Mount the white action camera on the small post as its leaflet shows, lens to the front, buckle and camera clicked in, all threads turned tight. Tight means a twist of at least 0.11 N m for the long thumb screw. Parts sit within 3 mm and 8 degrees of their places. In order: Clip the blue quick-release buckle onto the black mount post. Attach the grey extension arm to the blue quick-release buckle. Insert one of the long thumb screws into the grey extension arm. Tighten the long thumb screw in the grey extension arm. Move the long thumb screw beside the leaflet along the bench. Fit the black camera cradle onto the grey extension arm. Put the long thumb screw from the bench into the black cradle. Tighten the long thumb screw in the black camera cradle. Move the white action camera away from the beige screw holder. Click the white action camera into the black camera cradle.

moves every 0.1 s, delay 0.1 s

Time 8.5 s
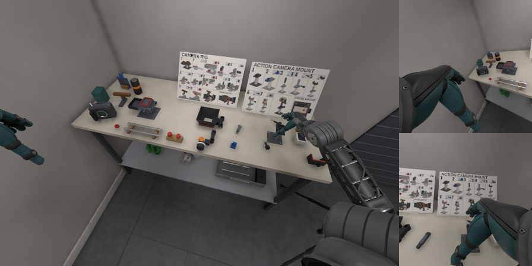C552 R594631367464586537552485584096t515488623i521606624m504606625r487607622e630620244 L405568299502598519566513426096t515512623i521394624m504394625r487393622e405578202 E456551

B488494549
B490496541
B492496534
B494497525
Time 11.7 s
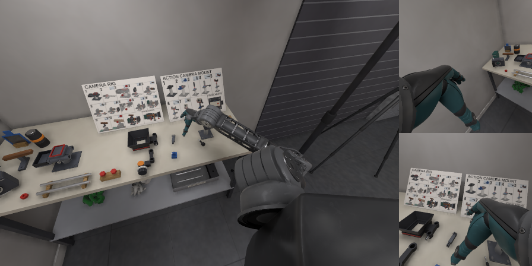C546 R479633392448585504482485597074t515488623i516605624m505548592r489543592e587622325 L383570215489598515598513488096t515512623i521394624m504394625r487393622e451580141 E414546

Rm500498493r500499493
Rt500501500i500499500m500500495r500500495
R497502496501501495500t500512501i499489501
R491505489502502488500t500512501
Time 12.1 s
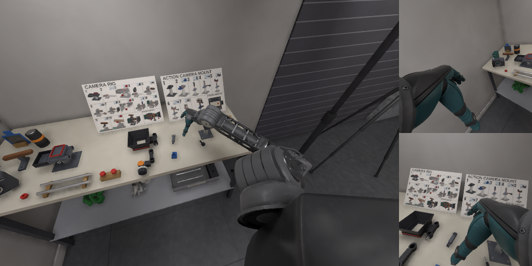C546 R479633392448585504482485597071t515488623i516605624m506543576r490539568e587622325 L383570215489598515598513488096t515512623i521394624m504394625r487393622e451580141 E414546

R484513481503503480500t500515501i500485501
R480525475504504473500t500513500i500486500
R480537473505504471500t500513500i500487500e465484546
R480546474505504472500t500503500i500499500e459485544
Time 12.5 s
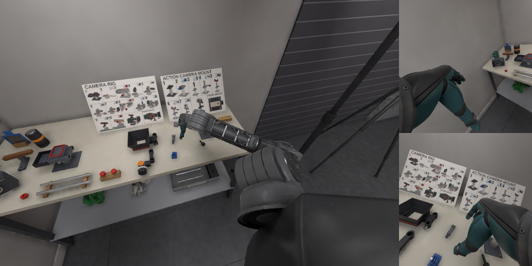C546 R475639385471595509482485597046t515504624i515588625m506544574r490540566e580620335 L383570215489598515598513488096t515512623i521394624m504394625r487393622e451580141 E414546

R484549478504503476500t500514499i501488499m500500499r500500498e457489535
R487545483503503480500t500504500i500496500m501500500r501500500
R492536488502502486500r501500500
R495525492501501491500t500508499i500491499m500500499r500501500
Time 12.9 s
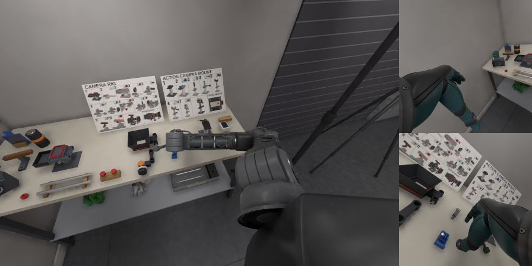C546 R470658376505598517482484597028t515517624i516576625m506544574r490540565e564615350 L383570215488598515598513488096t515512623i521394624m504394625r487393622e451580141 E414546

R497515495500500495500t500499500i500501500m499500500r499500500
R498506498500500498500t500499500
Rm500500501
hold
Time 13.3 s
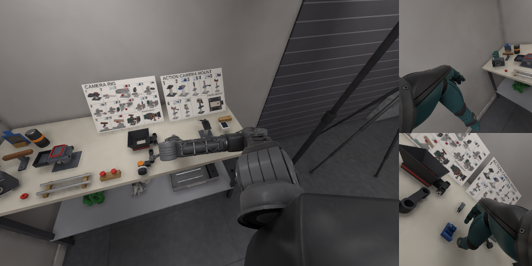C546 R469665374514597518482484597027t515518624i515576625m506544574r490540566e558616351 L383570215489598515598513488096t515512623i521394624m504394625r487393622e451580141 E414546

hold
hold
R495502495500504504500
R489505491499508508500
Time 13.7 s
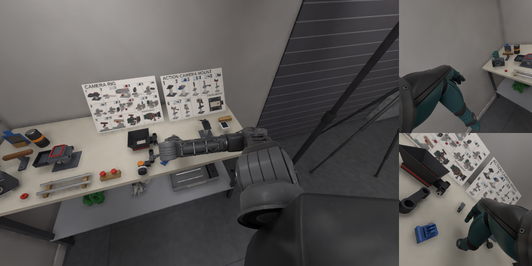C546 R469665374514597518482485597030t515516624i515578625m506544574r490540566e558616351 L383570215489598515598513488096t515512623i521394624m504394625r487393622e451580141 E414546

R485510488499510511500
R485513489499510512500e490517489
R490515493499507508500e494512492
R496514498e497506495
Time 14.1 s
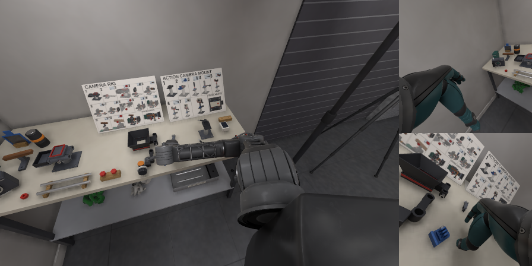C546 R463668370503599516496484599030t515516624i515578625m506544574r490540566e554622348 L383570215489598515598513488096t515512623i521394624m504394625r487393622e451580141 E414546

R499510501
R500506500
hold
hold
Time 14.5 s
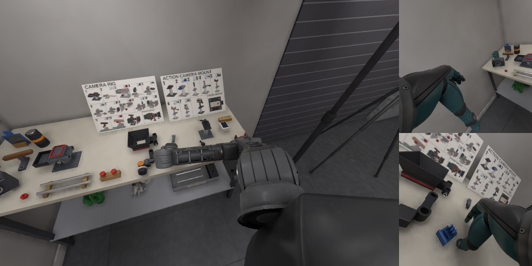C546 R462672370500599515499485599030t515516624i515578625m506544574r490540566e553624346 L383570215489598515598513488096t515512623i521394624m504394625r487393622e451580141 E414546

hold
R506488500
R511475499501501502500
R510469494503506509500
R504476487504512516500e509508490
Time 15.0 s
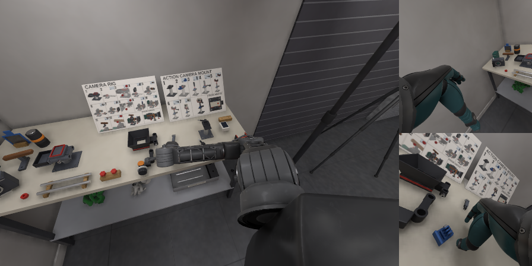C546 R463669369500599515499485599030t515516624i515578625m506544574r490540566e556623346 L383570215489598515598513488096t515512623i521394624m504394625r487393622e451580141 E414546

R497490481505517521500e503517482
R493503479506519523500e498523476
R491513480506517522500e497524474
R493517483505514519500e497520476
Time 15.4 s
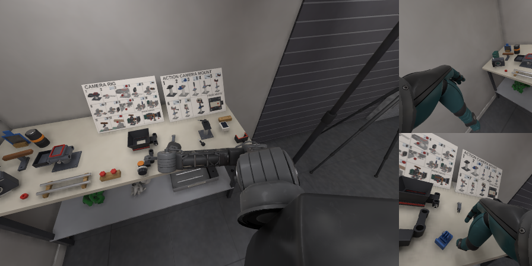C546 R463662363477594524525482595030t515516624i515578625m506544574r490540566e558629340 L383570215489598515598513488096t515512623i521394624m504394625r487393622e451580141 E414546

R495515488504511514500
R497512492503508509500
R497507496502504505500
R499503499
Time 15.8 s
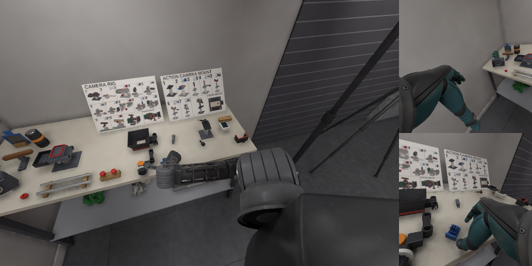C546 R460667358463586534544484589030t515516624i515578625m506544574r490540566e557636332 L383570215489598515598513488096t515512623i521394624m504394625r487393622e451580141 E414546

hold
hold
hold
R492500506
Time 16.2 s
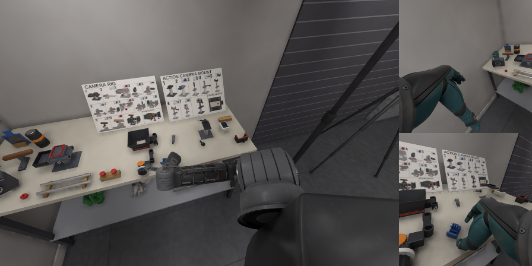C546 R460668358461586535545485588030t515516624i515578625m506544574r490540566e557636331 L383570215489598515598513488096t515512623i521394624m504394625r487393622e451580141 E414546

R485502511499500500500
R484507512
R489512509
R495512505
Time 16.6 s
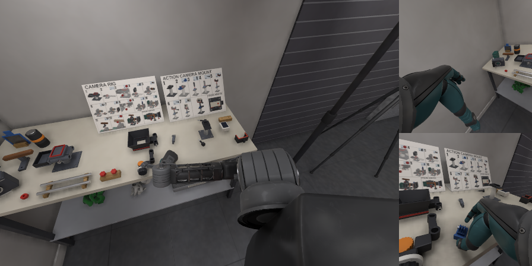C546 R455670362462586534545485588030t515516624i515578625m506544574r490540566e553637331 L383570215488598515598513488096t515512623i521394624m504394625r487393622e451580140 E414546

R498507502
R499502501
hold
R500502500
hold
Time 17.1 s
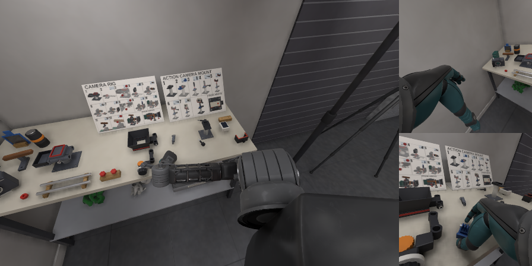C546 R454672363461586534545486588030t516516624i515578625m506544574r490540566e552638331 L383570215489598515598513488096t515512623i521394624m504394625r487393622e451580141 E414546

hold
R500500499t499505500i500495500
R500499499
R500499499
Rt500504500i500496500
Rt500503500i500496500
Rt500503500i500496500
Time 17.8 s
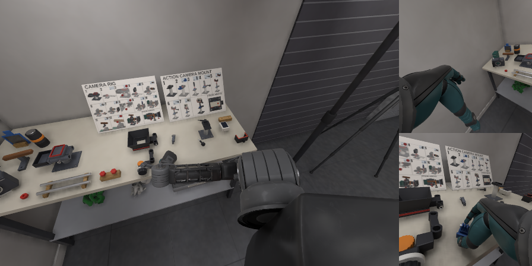C546 R454671363461586534545485588023t515521624i515573625m506544574r490540566e552638331 L383570215489598515598513488096t515512623i521394624m504394625r487393622e451580141 E414546

Rt500503500i500496500
Rt500503500i500496500
Rt500504500i500499500
Rt501509498i501491498m500500499r500500499
Rt502519495i503481495m500500497r500500497
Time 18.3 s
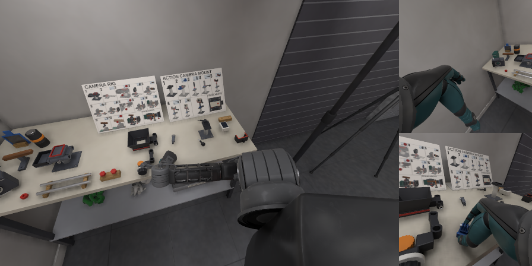C546 R454671363461586534545485588017t515525624i515570625m506544574r490540566e552638331 L383570215489598515598513488096t515512623i521394624m504394625r487393622e451580141 E414546

Rt503526491i504472490
Rm500500497r500500497
Rt502527491i503473490m500500497r500500497
Rm500500497
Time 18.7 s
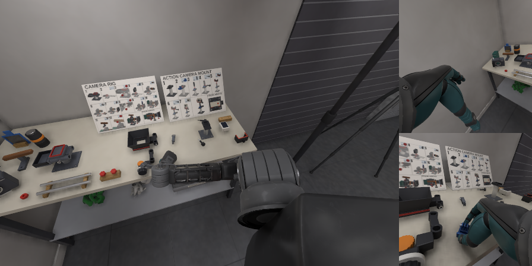C546 R454671363462586534545485588014t515526624i516567625m506544571r490540562e552638331 L383570215489598515598513488096t515512623i521394624m504394625r487393622e451580141 E414546

R500492501m500500497r500501497e499497505
R501479502500500499500e499494509
R505466510498498497500m500500497r500501497e501490514
R511457520494495492500e506485519
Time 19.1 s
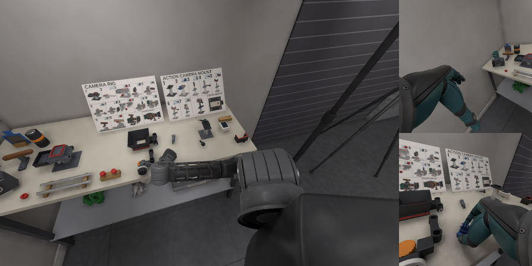C546 R454666363462586534544485588014t515526624i515567625m506544567r490541559e551637332 L383570215489598515598513488096t515512623i521394624m504394625r487393622e451580141 E414546

R517454529491492490500m500500497r500501498e510480522
R522455534490491490500e514479520
R525458535489490494500e520482513
R529460534489490498500m500501498r500501499
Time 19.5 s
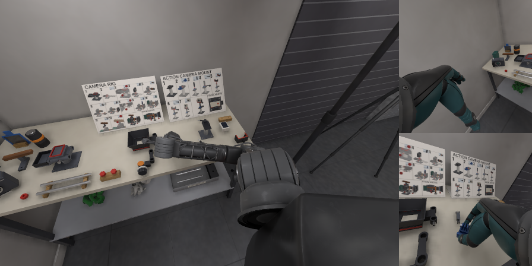C546 R462649374471594519533491594014t515526624i515567625m507544564r490542557e555629340 L383570215488598515598513488096t515512623i521394624m504394625r487393622e451580140 E414546

R532462534489489505500
R537466533489489512500
R543473533491488518500
R549482532495487522500e534513456
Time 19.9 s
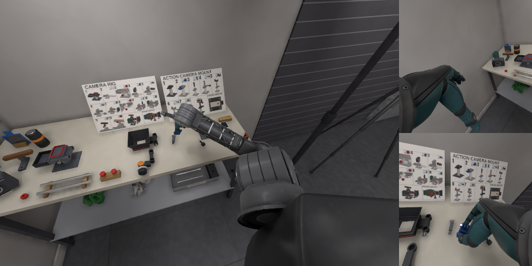C546 R475634387461592499517508598015t515526624i515567625m507545563r490543556e566627338 L383570215489598515598513488096t515512623i521394624m504394625r487393622e451580140 E414546

R552495529500486520500e534511453
R553508526506485515500e531506455
R551519523511484508500
R549526520514485501500
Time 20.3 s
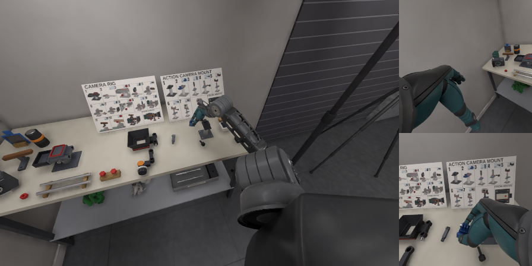C546 R494633399442580490494508599015t515526624i515567625m507545563r490543556e579631320 L383570215489598515598513488096t515512623i521394624m504394625r487393622e451580141 E414546

R543529516515486497500
R536528513513488495500
R527524509511491495500
R519517506508494496500
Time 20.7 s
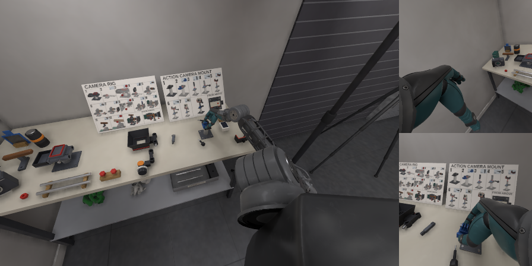C546 R511644405446584494476491597015t515526624i515567625m507545563r490543556e587630310 L383570215489598515598513488096t515512623i521394624m504394625r487393622e451580141 E414546

R511511503505496497500
hold
R501501501
hold
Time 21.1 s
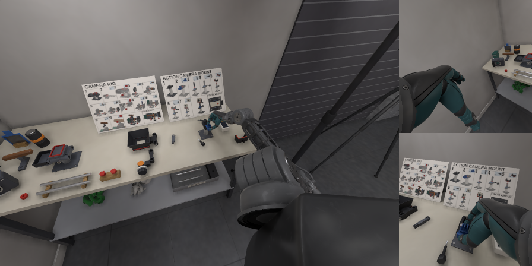C546 R515648407449586497471486595015t515526624i515567625m507545563r490543556e589629307 L383570215489598515598513488096t515512623i521394624m504394625r487393622e451580141 E414546

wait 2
R499500499
R499501498
R499502497
R499503497501501501500
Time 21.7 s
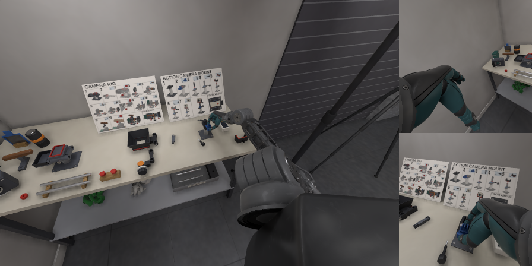C546 R515648406449586497471486595015t515526624i515567625m507545563r490543556e589629307 L383570215489598515598513488096t515512623i521394624m504394625r487393622e451580141 E414546

R499503498
R499504498
R499504500
R500504500
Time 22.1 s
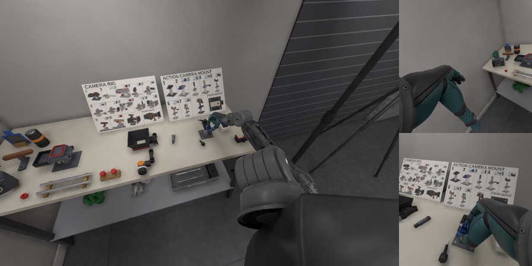C546 R514649405448586499472485595015t515526624i515567625m507545563r490543556e589630305 L383570215489598515598513488096t515512623i521394624m504394625r487393622e451580141 E414546

R500504500
R500504500
R500503500
R500500500
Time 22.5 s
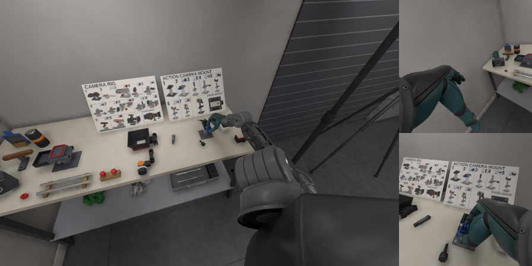C546 R514651405448586499472484595015t515526624i515567625m507545563r490543556e588630305 L383570215489598515598513488096t515512623i521394624m504394625r487393622e451580141 E414546

hold
hold
R500500500
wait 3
R499500501501501500500
R498500502
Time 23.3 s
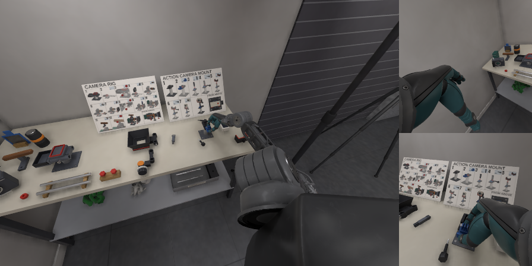C546 R514651405448586499472485595015t515526624i515567625m507545563r490543556e589630305 L383570215489598515598513488096t515512623i521394624m504394625r487393622e451580141 E414546

R498501504
R498500505
R498500506
R498501506
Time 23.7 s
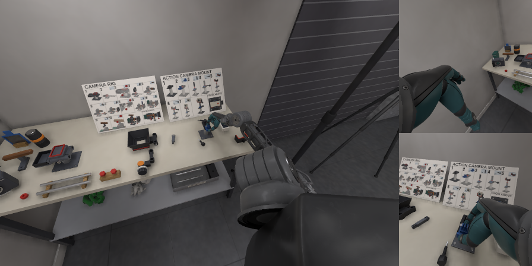C546 R513651407448586500473484595015t515526624i515567625m507545563r490543556e588631306 L383570215489598515598513488096t515512623i521394624m504394625r487393622e451580141 E414546

R498501506
R498501506500501500500t502528490
R498500505
R498500505
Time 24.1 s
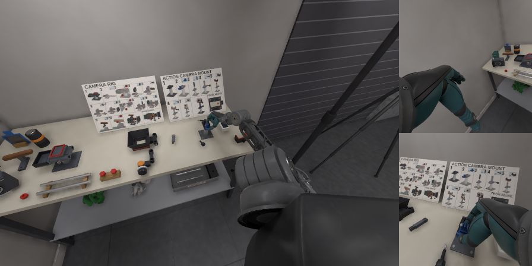C546 R513651410448586500473484595015t515526624i515567625m507545563r490543556e587631308 L383570215489598515598513488096t515512623i521394624m504394625r487393622e451580141 E414546

R498501506
R498501506
R498501506
R498501505
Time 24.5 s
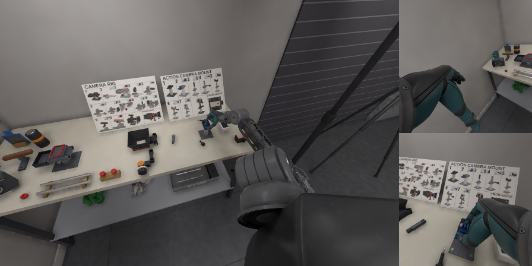C546 R512651412448586500473484595015t515526624i515567625m507545563r490543556e586631310 L383570215489598515598513488096t515512623i521394624m504394625r487393622e451580140 E414546

R498500506
R498500506
R498501506
R498501505
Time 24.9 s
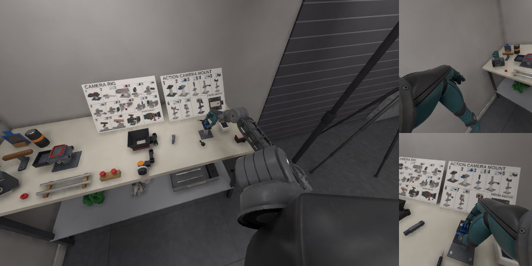C546 R511651414448586500473484595015t515526624i515567625m507545563r490543556e585630312 L383570215489598515598513488096t515512623i521394624m504394625r487393622e451580141 E414546

R498500505
R498500506
R497500508
R499499501500500500500
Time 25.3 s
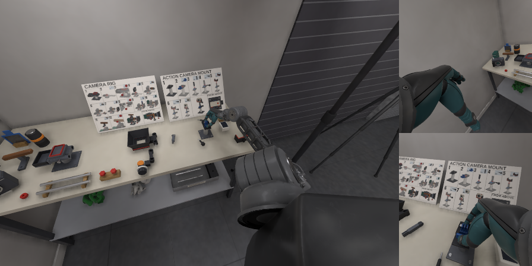C546 R511651416449586499473485595016t515524624i515565625m507545562r490543556e585630315 L383570215489598515598513488096t515512623i521394624m504394625r487393622e451580141 E414546

R500500499t501531490i504479492
hold
hold
hold
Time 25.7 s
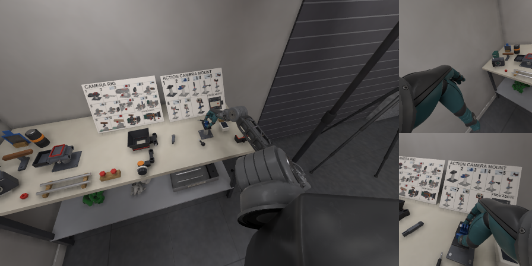C546 R511651415449586499473485595016t514524624i516565625m507545562r490543556e585630314 L383570215489598515598513488096t515512623i521394624m504394625r487393622e451580141 E414546

hold
R499500501501500500500
R498501502
R498501504
R498500505
R498500506
R497500508
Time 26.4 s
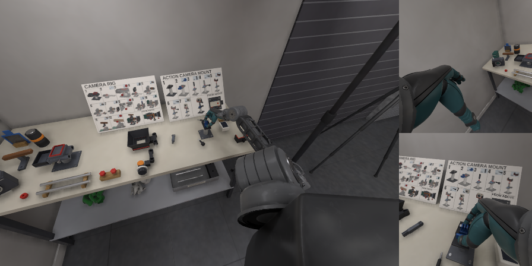C546 R511651416449586499473485595016t515523624i516564625m507545562r490543556e584630315 L383570215489598515598513488096t515512623i521394624m504394625r487393622e451580141 E414546

R496500509
R496500509
R496500509t503534490i503479491
R496500510
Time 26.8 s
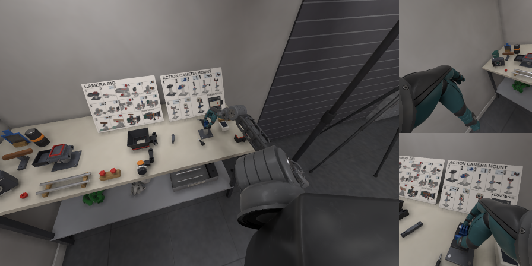C546 R510651417449586498473486595018t515519625i517560624m507545562r490543556e584629317 L383570215489598515598513488096t515512623i521394624m504394625r487393622e450580141 E414546

R495500510
R495500511
R498499501
hold
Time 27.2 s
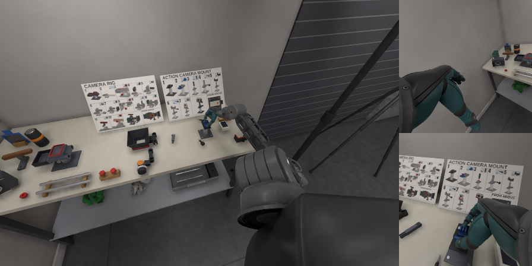C546 R510651418449586497472486595021t517515625i519557623m507545562r490543556e583629319 L383570215489598515598513488096t515512623i521394624m504394625r487393622e450580141 E414546

hold
R497500503501500501500t502535490i501480491
R497500503
hold
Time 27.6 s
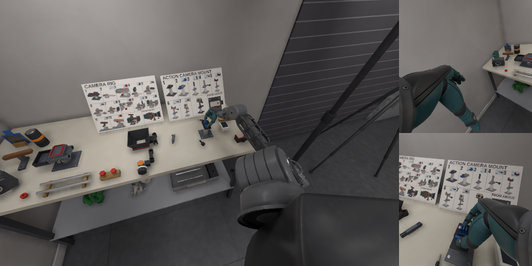C546 R511650417449586498472486595019t516518625i518559624m507545562r490543556e584629317 L383570215489598515598513488096t515512623i521394624m504394625r487393622e451580141 E414546

R497501501503501501500
R498501499
R499501498
R499501497
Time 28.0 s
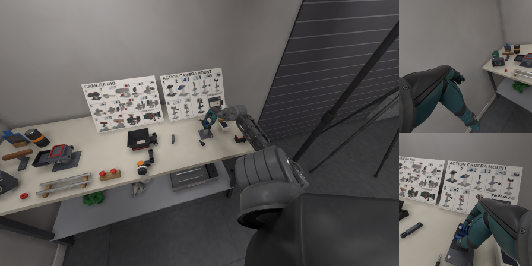C546 R511650417449586499472485595018t515519625i516560624m507545562r490543556e584630316 L383570215489598515598513488096t515512623i521394624m504394625r487393622e451580141 E414546

R500501496t503531491i505477489
R500501495
R500501494t503527492i505476490
R501501493
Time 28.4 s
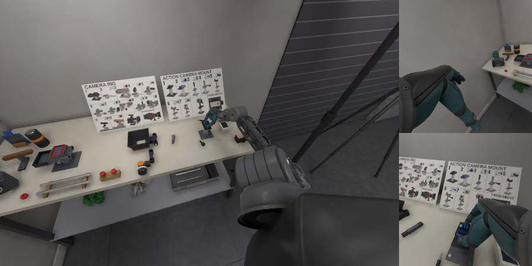C546 R511651416449586500473484595016t515524624i515565625m507545562r490543556e585630314 L383570215489598515598513488096t515512623i521394624m504394625r487393622e451580140 E414546

R500500500500500500500
hold
R497499500i496470487
hold
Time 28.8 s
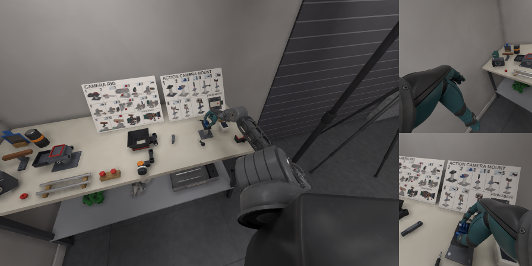C546 R512651415449586500473484595015t517525624i524567626m507545562r490543556e585630314 L383570215489598515598513488096t515512623i521394624m504394625r487393622e451580141 E414546

Rt501524493i495473488
hold
R499500500500500500500i498472488
hold
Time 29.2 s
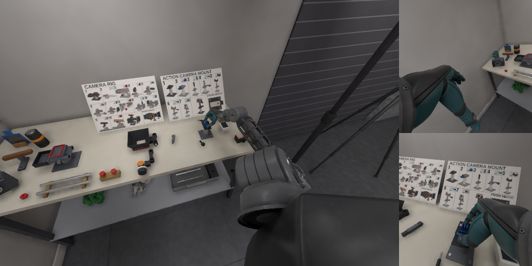C546 R511651415449586500473484595015t516525624i516566625m507545562r490543556e585630314 L383570215489598515598513488096t515512623i521394624m504394625r487393622e451580140 E414546

R502502500
hold
hold
R500500500500500500500
hold
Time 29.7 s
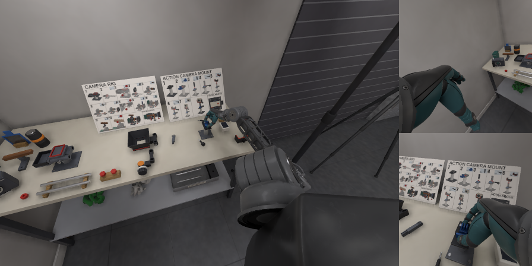C546 R511651416449586499473485595016t516525624i519566625m507545562r490543556e585630314 L383570215489598515598513488096t515512623i521394624m504394625r487393622e451580140 E414546

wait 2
Rt503520495i501477491
Rt501508499i500491498
Rt500499500i500501500
Rt500497500i500503500
Rt500496500i501505500
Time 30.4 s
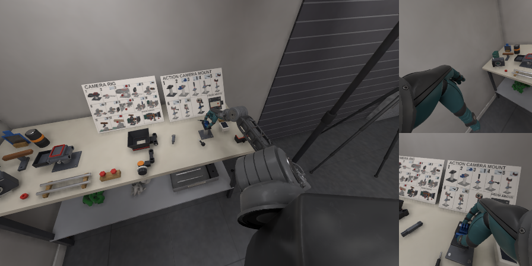C546 R511651416449586499473485595018t516523625i519567626m507545562r490543556e585630314 L383570215489598515598513488096t515512623i521394624m504394625r487393622e451580141 E414546

Rt500492500i499509500m500499505r500498504
Rt499494500i497509500m500498507r500499505
Ri496506500m500498508r500499505
Ri497502500m500500506r500499506
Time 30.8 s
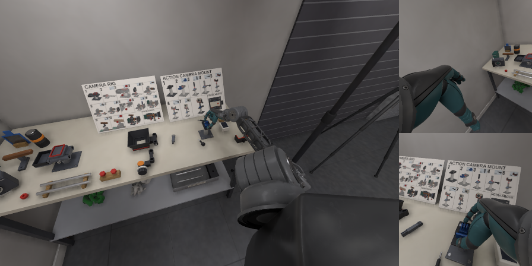C546 R511651416449586499473485595028t516517625i518575625m507543567r490541559e585630314 L383570215489598515598513488096t515512623i521394624m504394625r487393622e451580141 E414546

Rm500501505
Rr500499504
R500493499501500500500t499500500
R500484499
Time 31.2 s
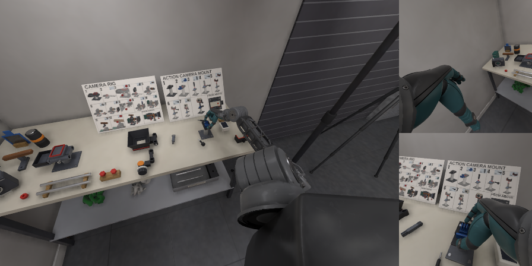C546 R511651416449586499473485595030t515516624i515577625m507544574r490540565e585630314 L383570215489598515598513488096t515512623i521394624m504394625r487393622e451580141 E414546

R501474499
R501470500
R501477500
R500490500500499501500
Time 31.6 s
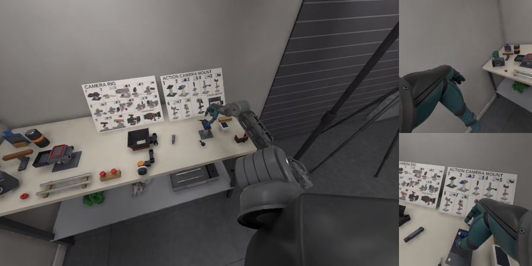C546 R512641415449586500474484595030t515516624i515577625m507544574r490540566e586628316 L383570215489598515598513488096t515512623i521394624m504394625r487393622e451580141 E414546

hold
hold
hold
R490502500500492498500t500502500i500499500
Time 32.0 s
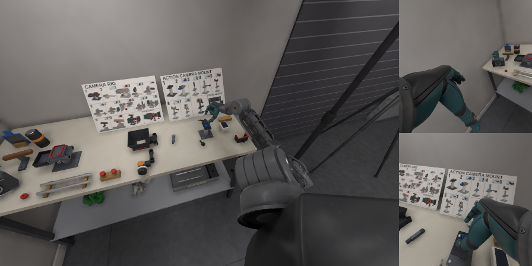C546 R512639415448586500473484595030t515516624i515577625m507544574r490540566e587628316 L383570215489598515598513488096t515512623i521394624m504394625r487393622e451580141 E414546

R479505500500484497500t501509499i501492499m500500499r500500499
R466508501501475495500t500505500i500495500m500500501r501500500
R459512501501470495500t500508499i500492499m500500499
R455514500502467494500t501517496i501484496m500500497r500501498
